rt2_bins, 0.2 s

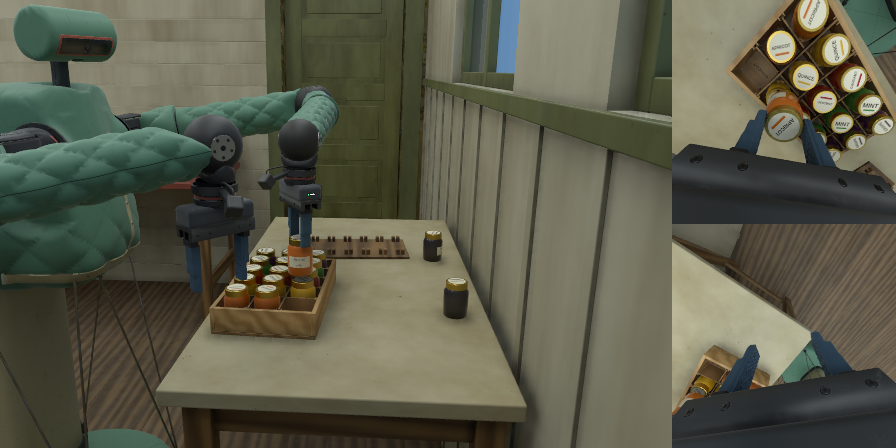R 597 -483 210, 0 1 -100, -64 -77 0, 70. L 657 -142 178, -1 0 -100, -59 81 1, 46. Base. Camera 893 -1302 526, -13 96 -26, 99 14 0

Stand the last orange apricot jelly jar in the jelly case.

0 128 128 128 128 128 128 92 131 97 128 128 128 128 171 128 128 128
